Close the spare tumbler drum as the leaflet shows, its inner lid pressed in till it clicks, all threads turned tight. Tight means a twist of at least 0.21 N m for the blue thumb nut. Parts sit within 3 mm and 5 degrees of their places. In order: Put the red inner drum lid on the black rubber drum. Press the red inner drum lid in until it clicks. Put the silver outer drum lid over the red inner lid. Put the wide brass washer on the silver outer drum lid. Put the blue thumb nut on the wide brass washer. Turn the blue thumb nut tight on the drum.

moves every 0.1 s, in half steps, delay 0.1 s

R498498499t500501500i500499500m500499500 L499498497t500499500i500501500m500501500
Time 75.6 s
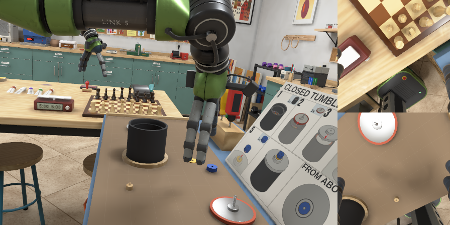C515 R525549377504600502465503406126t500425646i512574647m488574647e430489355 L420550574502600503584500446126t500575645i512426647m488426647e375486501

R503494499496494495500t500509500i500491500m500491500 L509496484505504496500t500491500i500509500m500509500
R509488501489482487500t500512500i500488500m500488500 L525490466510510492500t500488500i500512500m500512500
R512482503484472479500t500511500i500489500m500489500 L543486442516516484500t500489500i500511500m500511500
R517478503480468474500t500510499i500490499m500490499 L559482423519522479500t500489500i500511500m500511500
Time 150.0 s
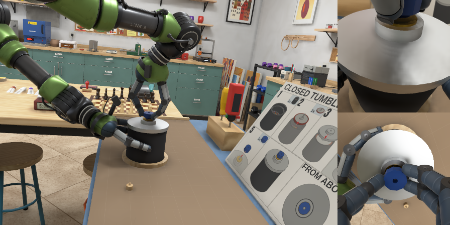C515 R494554438500600500598500478021t500481644i512519646m488519646e441481386 L492574437592534518519500402102t500560645i512440647m488441647e371501457

Rt500501500m500498500
Rt500500501i500499500m500499500
R498498499500518500500t500502500i500497499m500497499
R499498502500560500500t500505498i500494498m500495498
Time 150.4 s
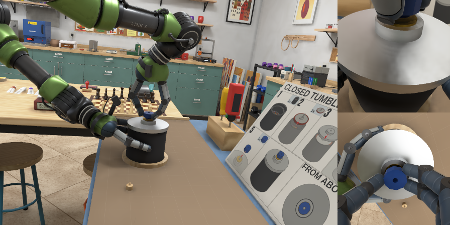C515 R494554438500600500597500477022t500480645i512520646m488519647e441481386 L492574437592534518519500402102t500560645i512440647m488441647e371501457

R499500502500602500500i500495498
R500500500500632500500t500505499i500495499
R500498500502644501500t500505499m500495499
R498498499503648499500t500507498i500494499m500493498
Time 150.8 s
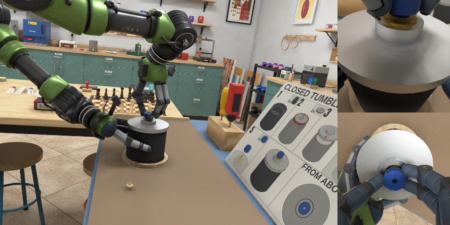C515 R494554438500600499565499424021t500480645i512518646m488518646e433488379 L492574437592534518519500402102t500560645i512440647m488441647e372501457

R499498502503650499500i500495499m500494499
R499498502503650499500t500506498i500496499m500495499
R500498500503650499500t500504499i500497499m500497499
R500498500501646498500t500503499i500498499m500498499
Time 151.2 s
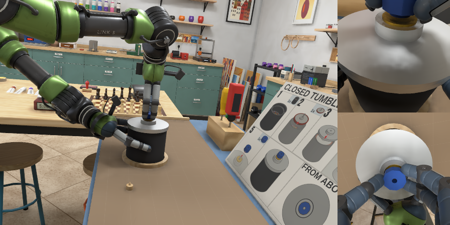C515 R495554438499600499488499401021t500480645i512518646m488518646e421495373 L492574437592534518519500402102t500560645i512440647m488441647e372501457

R500498500502618497500t500502499i500499499
R499498502502538497500t500501500i500499500m500499500
R497498501502454497500t500499500i500501500m500501500
R497498501501394498500t500498500i500502500m500502500
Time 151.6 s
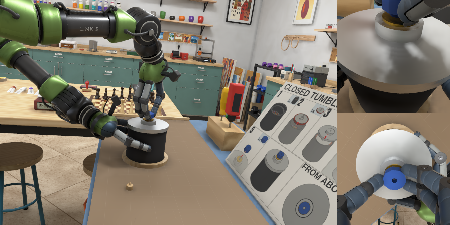C515 R494554438499600500454500411023t500479645i512519646m488518647e417496372 L492574437592534518519500402102t500560645i512440647m488441647e372501457

R497500501500366500500t500497500i500504500m500504500
R499498502502354501500t500497500i500504500m500504500
R496498502502350501500
R497496501503350502500t500499500i500503500m500503500
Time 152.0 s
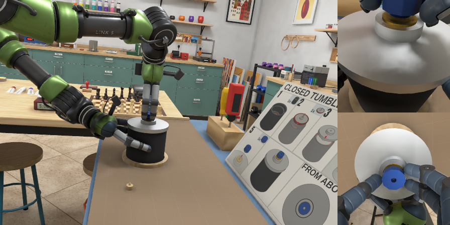C515 R494554438500600499529498404030t500475645i512522646m488522646e426492375 L492574437592534518519500402102t500560645i512440647m488441647e372501457

R496496500503350502500i500499500m500499500
R497496498501350503500t500504499i500496499m500496499
R497496498501370503500t500504500i500496500m500496500
R497496501501450503500t500504499m500498499
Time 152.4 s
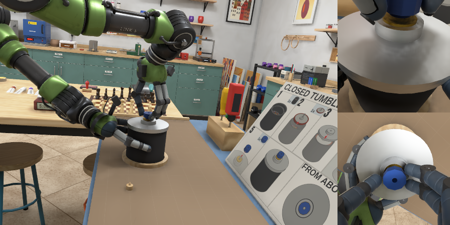C515 R494554437501600500589499455026t500477645i512521646m488520646e437484383 L492574437592534518519500402102t500560645i512440647m488441647e372501457

R497498501501540503500t500510497i500493498m500493498
R497498501499606502500t500515494i500488496m500488496
R497498501499636502500t500512496i500490497m500489497
R499498502500646500500t500512496i500490497m500489497
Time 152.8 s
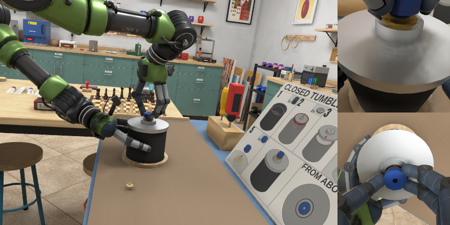C515 R494554438501600499568499427020t500482644i512518646m488518646e433488380 L492574437592534518519500402102t500560645i512440647m488441647e371501457

R499498502502650501500t500512496i500490497
R499498502503650499500i500491497m500490497
R499498502503650499500t500511496m500491497
R500498500504648498500t500510497i500493498m500492498
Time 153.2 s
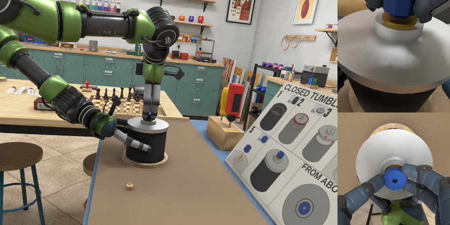C515 R494554438499600498492498400019t500481644i512518646m488517646e422494373 L492574437592534518519500402102t500560645i512440647m488441647e372501457

R502498501504632498500t500507498i500495498m500495498
R499498502502556497500t500503499i500498499m500498499
R497498501502472497500t500499500i500501500m500501500
R496498502501404498500t500498500i500502500m500502500
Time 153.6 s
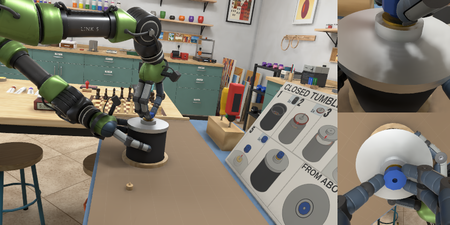C515 R495554438499600499452499412021t500480644i512519646m488518646e417496372 L492574437592534518519500402102t500560645i512440647m488441647e372501457

R497498501501370498500t500497500i500503500m500503500
R497498501503356499500
R497498501503350499500
R498496499503350502500i500502500m500502500
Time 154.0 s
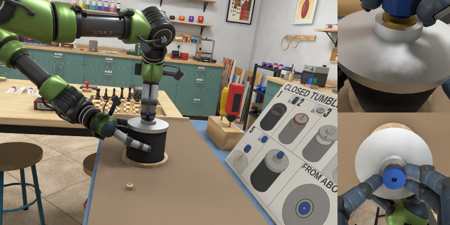C515 R494554438501600499525499403027t500477644i512522646m488521646e425493375 L492574437592534518519500402102t500560645i512440647m488441647e372501457

R498496499502350501500t500500501i500500501m500501501
R498496499501350503500t500501500i500498500m500498500
R497496498501360503500t500500501i500499501m500499501
R497496501500434504500t500502500i500498500m500498500
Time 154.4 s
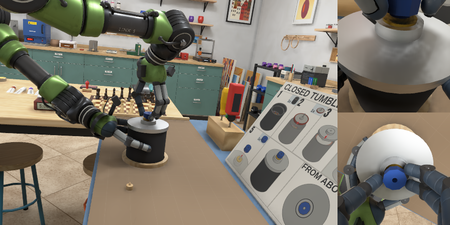C515 R494554437502600500588499452027t500477645i512521646m488521646e437485383 L492574437592534518519500402102t500560645i512440647m488441647e372501457

R497496501501524503500t500508498i500493498m500494498
R499498502499596502500t500516495i500487496m500488496
R497498501500630500500t500516493i500486495m500486495
R497498501500644500500t500510496i500491497m500491497
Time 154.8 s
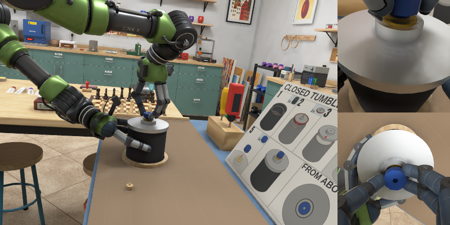C515 R494554438501600499571499430019t500482644i512518646m488518646e434487380 L492574437592534518519500402102t500560645i512440647m488441647e371501457

R499498502502650501500t500508497i500492498m500492498
R500498500502652501500m500493498
R500498500503652499500t500508498
R500498500503650499500i500493498
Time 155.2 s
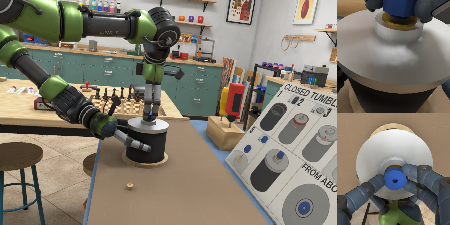C515 R494554438499600498497498400020t500481644i512518646m488518646e422494374 L492574437592534518519500402102t500560645i512440647m488441647e372501457

R499498502504642498500t500507498i500494498m500495498
R499498502504574498500t500503499i500498499m500498499
R498498503502488497500t500500499i500501500m500501500
R496498502502414497500t500499500i500502500m500502500
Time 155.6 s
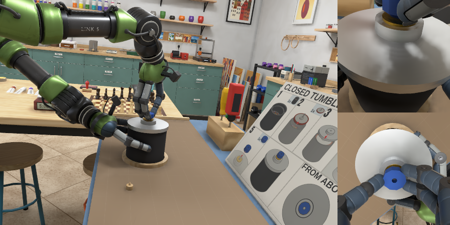C515 R495554438499600500451499413021t500480644i512519646m488518646e417496372 L492574437592534518519500402102t500560645i512440647m488441647e372501457

R496498502501374498500t500497500i500503500m500504500
R497498501503358499500i500503500
R497498501503352499500
R498496499504350500500i500502500m500502500
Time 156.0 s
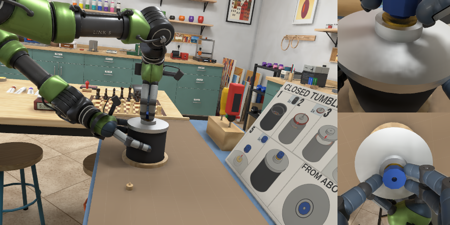C515 R494554438500600499521498402028t500477644i512522646m488522646e425493375 L492574437592534518519500402102t500560645i512440647m488441647e372501457

R498496499503350502500t500499501i500500501m500500501
R498496499501350503500t500501500i500498500m500499500
R498496499501352503500t500499501i500499500m500500501
R498496499501416503500t500501500i500498499m500499500
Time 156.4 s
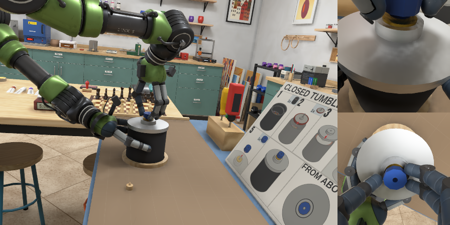C515 R494554437501600500586499450028t500477645i512522647m488522646e437485382 L492574437592534518519500402102t500560645i512440647m488441647e372501457

R497496501501506503500t500507498i500494498m500494498
R497498501499584502500t500514495i500488496m500488496
R497500501499626502500t500518493i500485495m500485495
R499498502499644502500t500514495i500487496m500488496
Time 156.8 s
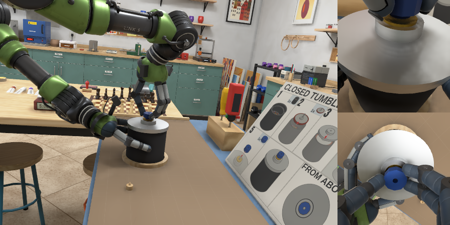C515 R494554438501600500574499433020t500482643i512518646m488518645e434487380 L492574437592534518519500402102t500560645i512440647m488441647e371501457

R499498502502650501500t500514495i500487496m500488496
R499498502502652501500t500513495i500488496
R499498502503652499500t500512496m500490497
R500498500503650499500i500490497m500491497
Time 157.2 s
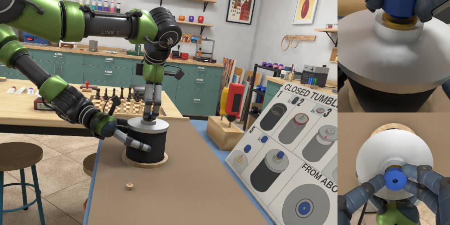C515 R494554438499600498501498400019t500482643i512518646m488518645e423494374 L492574437592534518519500402102t500560645i512440647m488441647e372501457

R500498500502648497500t500511496
R499498502502592497500t500506498i500495499m500496499
R496498502502504497500t500501500i500501500m500501500
R496498502504426498500t500499500i500502500m500502500
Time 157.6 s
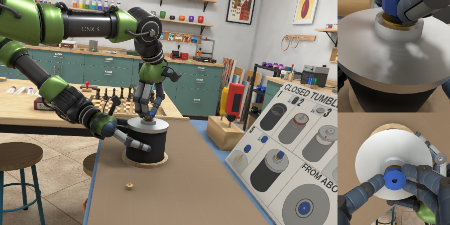C515 R495554438499600499449499414021t500480644i512518646m488518646e417496372 L492574437592534518519500402102t500560645i512440647m488441647e372501457

R496498502503380499500t500498500i500503500m500503500
R497498501503360499500
R497498501503354499500
R498496499503350499500t500500499
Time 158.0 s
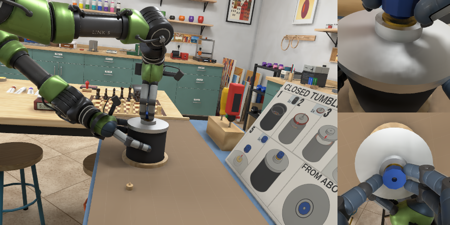C515 R494554438500600498517498401026t500478644i512521646m488521646e424493374 L492574437592534518519500402102t500560645i512440647m488441647e372501457

R498496499503350502500
R498496499501350503500t500499501i500499500
R498496499501350503500t500504500i500495499m500496499
R497496501501374503500t500511498i500490498m500491498
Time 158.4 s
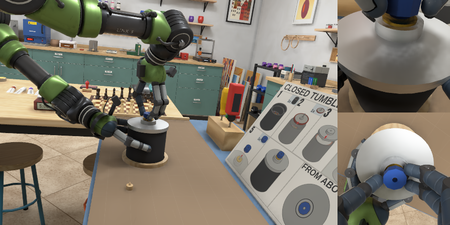C515 R494554437501600500584499446026t500478644i512521646m488520646e436485382 L492574437592534518519500402102t500560645i512440647m488441647e372501457

R496496500501418503500t500514495i500489496m500489497
R496496500t500508497i500491497m500494498
R498496499499486502500t500505499i500493498m500494499
Rt500502500i500495499m500496500
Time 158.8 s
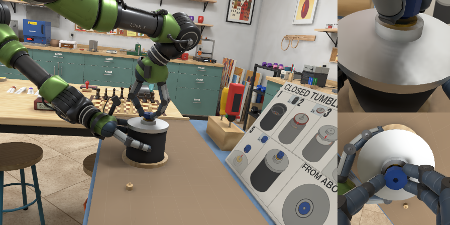C515 R494554437500600501598500479020t500482644i512520646m488518645e440481386 L492574437592534518519500402102t500560645i512440647m488441647e371501457

Rt500500501i500496499m500498500
Ri500497499
R497498501498526499500t500502499i500494498m500496498
R499500502498570499500t500505498i500492498m500494498
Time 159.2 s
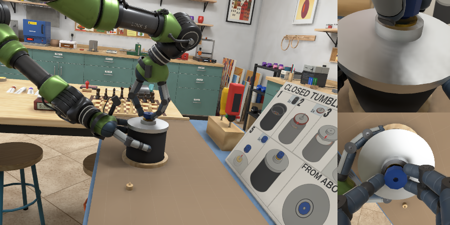C515 R494554437500600500597500477022t500481645i512521646m488519646e441481386 L492574437592534518519500402102t500560645i512440647m488441647e371501457

R499500502498612499500
R499498502500636500500t500505498i500492498m500493498
R499498502501648498500t500506498
R499498502503652499500
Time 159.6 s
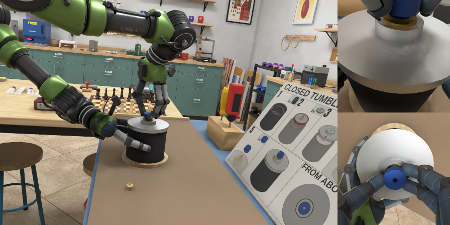C515 R494554438500600499563499422020t500481644i512519646m488518646e432488379 L492574437592534518519500402102t500560645i512440647m488441647e372501457

R499498502503652499500
R499498502503652499500
R501498503503652499500
R502498501504650498500
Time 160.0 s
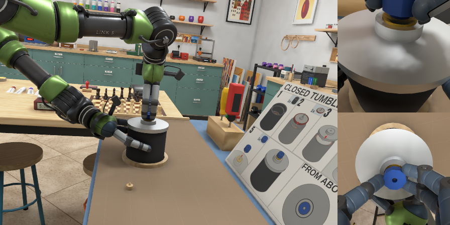C515 R494554438499600498485498401020t500481644i512518646m488517646e421495373 L492574437592534518519500402102t500560645i512440647m488441647e372501457

R501498503505608496500t500504499i500497499m500498499
R499498502505522496500t500501500i500501500m500501500
R497498501502440497500t500499500i500502500m500502500
R497498501501388498500t500497500i500503500m500503500
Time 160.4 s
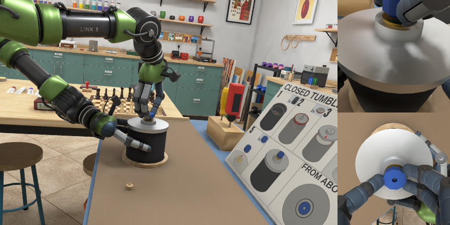C515 R494554438499600500457499410022t500479645i512520646m488518646e417496372 L492574437592534518519500402102t500560645i512440647m488441647e372501457

R497498501500364500500t500497500i500503500m500503500
R497498501503354499500
R499496502504350500500
R499496502503350502500i500502500m500503500
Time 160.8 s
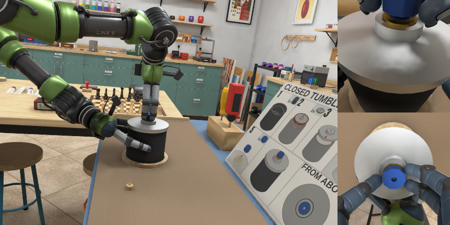C515 R494555437501600499533499406028t500476645i512522646m488521646e426492376 L492574437592534518519500402102t500560645i512440647m488441647e372501457

R497496501502350501500i500499500m500501501
R498496499501350503500t500504499i500496499m500497500
R498496499501384503500t500503501i500496500m500497501
R498496499501470503500t500504499i500497499m500497499
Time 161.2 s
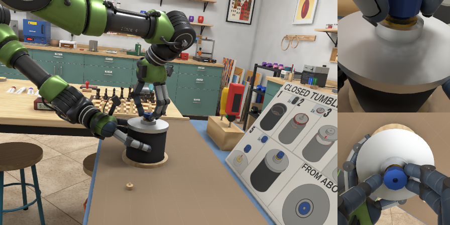C515 R494554438501600500591499458025t500479644i512521646m488520646e438484384 L492574437592534518519500402102t500560645i512440647m488441647e372501457

R497498501499556502500t500509497i500492498m500494498
R499498502499614502500t500515494i500488496m500489496
R499498502500638500500t500509496i500491497m500492497
R499498502502648501500t500510496i500491497m500491497
